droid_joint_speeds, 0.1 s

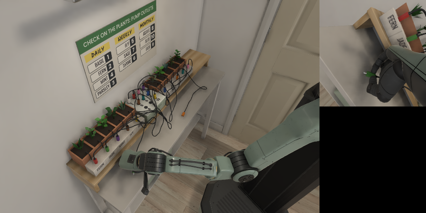R joints 28 24 87 -31 -82 15, 572 -387 21, -28 -21 -94, 60 -80 0, 0, tips 21 42 128, 26 67 130, 8 52 81, -13 49 72. Torso joints 580. Base. Camera 733 48 884, -39 -57 -72, -83 56 0

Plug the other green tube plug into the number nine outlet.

[0.00, 0.00, 0.02, 0.00, -0.01, -0.01, 1.00, 0.000, 0.000, 0.000, 0.000, 0.000, 0.000, 0.000, 0.001, -0.026, 0.000, 0.003, -0.017, 0.000, 0.000, 0.000, 0.00]
